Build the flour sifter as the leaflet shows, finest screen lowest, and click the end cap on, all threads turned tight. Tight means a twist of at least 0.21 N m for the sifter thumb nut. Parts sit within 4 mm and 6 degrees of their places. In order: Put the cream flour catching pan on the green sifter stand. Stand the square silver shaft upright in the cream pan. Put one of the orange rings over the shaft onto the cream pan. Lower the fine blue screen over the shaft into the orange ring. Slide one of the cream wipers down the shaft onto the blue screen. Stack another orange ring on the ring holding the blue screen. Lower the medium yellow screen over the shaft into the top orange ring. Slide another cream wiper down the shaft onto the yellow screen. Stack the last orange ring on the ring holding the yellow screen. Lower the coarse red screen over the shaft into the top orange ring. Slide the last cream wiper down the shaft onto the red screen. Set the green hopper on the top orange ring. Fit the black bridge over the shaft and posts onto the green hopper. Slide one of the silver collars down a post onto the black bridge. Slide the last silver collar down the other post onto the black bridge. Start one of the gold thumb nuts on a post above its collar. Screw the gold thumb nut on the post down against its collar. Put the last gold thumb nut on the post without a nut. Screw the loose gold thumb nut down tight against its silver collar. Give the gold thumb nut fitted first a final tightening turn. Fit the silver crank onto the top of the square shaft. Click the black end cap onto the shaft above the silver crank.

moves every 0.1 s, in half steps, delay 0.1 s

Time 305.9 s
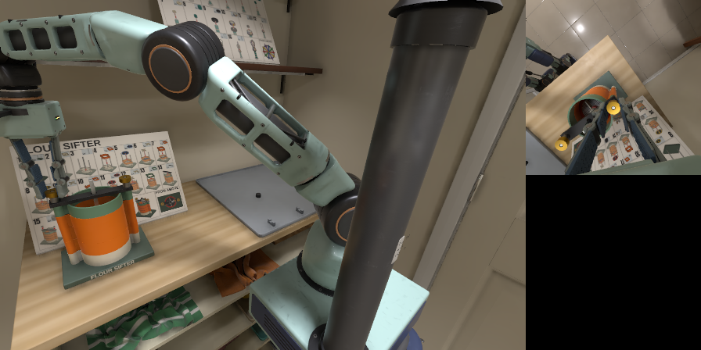C524 R386567370500600500404500472025e472500347

hold
hold
R500500502500522500500
R500500502500544500500e498502488
R502500502500552500500
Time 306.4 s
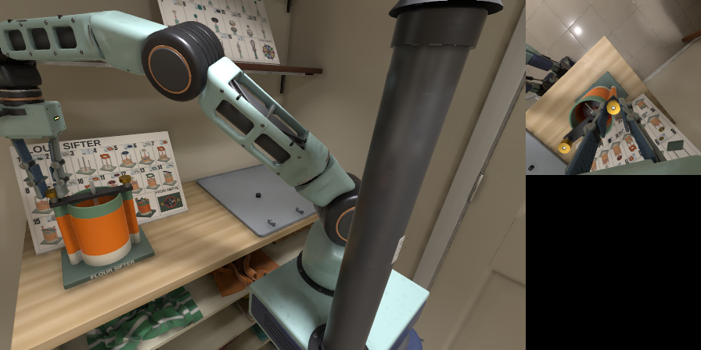C524 R386567370500600500401500483025e472501347

R502500502500554500500
R502500502500554500500
R502500502502556500500
R502500502502556500500
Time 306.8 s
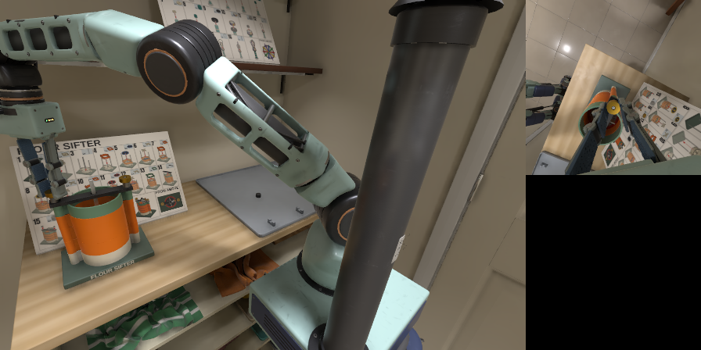C524 R386567370499600500402499522025e471501345

R502500502500552500500
R502500502500532500500
hold
hold
